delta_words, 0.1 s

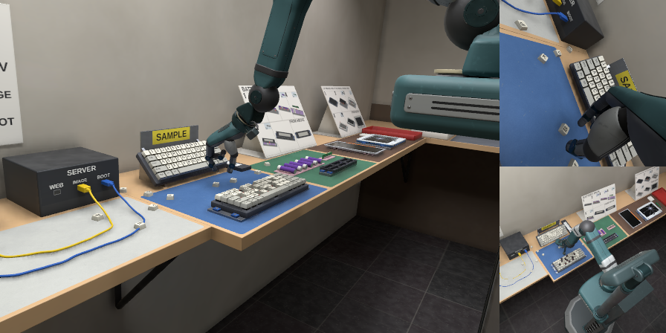R -62 260 976, 7 96 26, -97 0 24, 16, tips 15 25 125, 15 68 126, 6 44 74. Camera 1138, 1 25 97, 100 -6 0

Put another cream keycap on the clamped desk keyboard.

R left 14 down 11 away 7 tipaway 2 ccw 3 close 1t500500500i500500500m500500499
